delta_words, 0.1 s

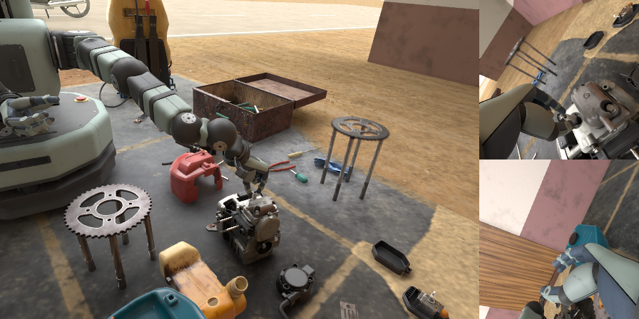R -345 224 528, 96 -29 0, 11 37 -92, 34, tips 13 16 105, 19 63 105, 6 62 105, -9 34 55. L 68 453 614, 1 100 -1, -84 0 -55, 6, tips 13 -26 104, 13 -53 106, 5 -36 62, -8 -34 55. Camera 646, 3 51 86, 100 -6 0

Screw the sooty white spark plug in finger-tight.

R right 0 close 1t500499500i500500500m500500500r500500499 L down 1 away 1 tipaway 0 close 1t500499500i500503500m500500500r500500500
